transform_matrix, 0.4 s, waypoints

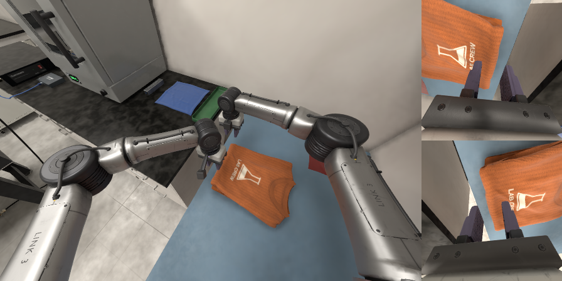R 627 -171 201, -11 -14 -98, -58 -79 18, 34. L 481 -64 202, -10 -14 -98, 58 79 -18, 33. Base. Head -9 54. Camera 232 -11 711, 58 -9 -81, -15 -99 0
right matrix: 0.807 -0.581 -0.109 0.627 -0.591 -0.794 -0.141 -0.171 -0.004 0.178 -0.984 0.201; gripper: 0.034
left matrix: -0.808 0.581 -0.104 0.481 0.590 0.795 -0.144 -0.064 -0.001 -0.177 -0.984 0.202; gripper: 0.033
base: 0.000 0.000 0.000
head: -0.150 0.950

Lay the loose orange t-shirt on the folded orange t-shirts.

right matrix: 0.803 -0.589 -0.093 0.623 -0.596 -0.792 -0.132 -0.154 0.004 0.161 -0.987 0.212; gripper: 0.072
left matrix: -0.803 0.588 -0.093 0.478 0.596 0.793 -0.125 -0.048 0.000 -0.156 -0.988 0.213; gripper: 0.073
